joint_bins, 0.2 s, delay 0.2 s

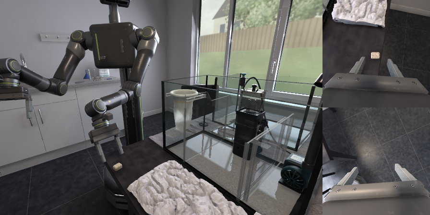R joints 34 14 88 22 -100 165, 631 -239 964, 33 15 -93, 44 -90 1, 110. L joints 29 -12 61 -37 -76 67, 613 166 804, 32 40 -86, 78 -63 0, 66. Torso joints 797. Camera 1115 453 1177, -94 -15 -31, -15 99 -3

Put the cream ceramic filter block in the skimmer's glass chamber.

128 128 128 128 128 128 255 131 131 120 130 131 133 129 128
